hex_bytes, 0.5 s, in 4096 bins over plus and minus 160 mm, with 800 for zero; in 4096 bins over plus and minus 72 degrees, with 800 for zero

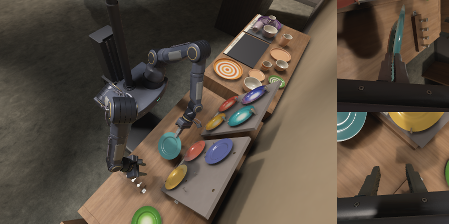R -77 972 186, 55 83 2, 14 -7 -99, 44. L 114 957 391, -43 71 -56, -66 -67 -34, 4. Base. Camera 1147, 6 86 51, 100 -6 0

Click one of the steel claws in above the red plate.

1F96416656988ACAFA9AADE6BC471A7BF86CA73FFF800800800
